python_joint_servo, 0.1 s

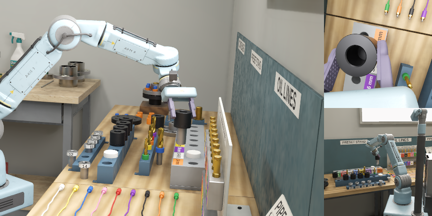R joints 52 33 9 77 -71 84 -107, 371 -516 221, -39 -51 -77, -80 60 1, 53. Torso joints 471. Base. Camera -975 -1392 563, 81 56 -20, 57 -82 6
arm.servo_j([0.916, 0.573, 0.149, 1.351, -1.246, 1.468, -1.864])
arm.gripper.move(0.053)
torso.move(0.471)
base.move(0.000, 0.000, 0.000)

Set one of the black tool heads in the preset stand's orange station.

arm.servo_j([0.958, 0.667, 0.169, 1.250, -1.267, 1.442, -1.875])
arm.gripper.move(0.044)
